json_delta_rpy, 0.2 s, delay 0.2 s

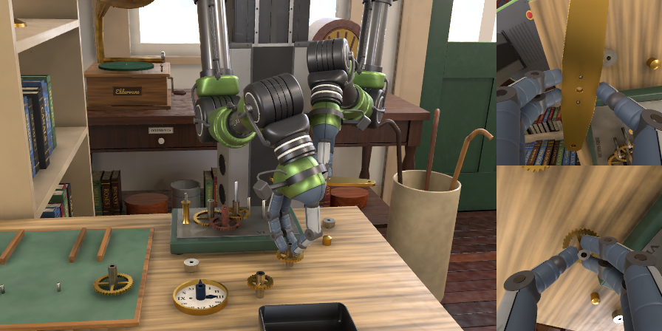R 567 -218 47, -7 -2 -100, -93 -37 7, 1, tips 0 -9 146, 12 10 147, -12 9 147. L 398 -79 88, -2 2 -100, 88 -47 -3, 32, tips 0 25 146, 12 -24 146, -12 -24 146. Base. Camera 1266 -558 441, -89 33 -32, 34 94 2

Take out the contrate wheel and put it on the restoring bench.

{"right": {"position": {"x": -0.1, "y": 0.1, "z": -1.5}, "grip": 0.00}, "left": {"grip": 0.14}}
